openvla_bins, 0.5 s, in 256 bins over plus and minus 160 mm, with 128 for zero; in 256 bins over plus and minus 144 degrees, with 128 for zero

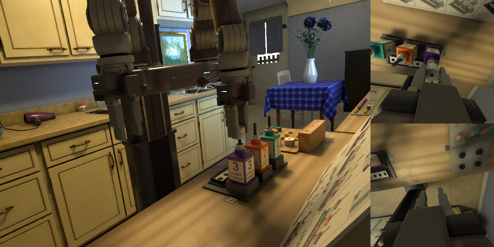R -119 17 503, 11 96 24, -67 25 -70, 30. L 136 18 615, 12 97 23, -67 25 -70, 36. Base. Camera 347, -11 -97 -23

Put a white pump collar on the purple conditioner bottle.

128 128 128 128 128 128 82 129 132 129 128 128 128 86 128 128 128
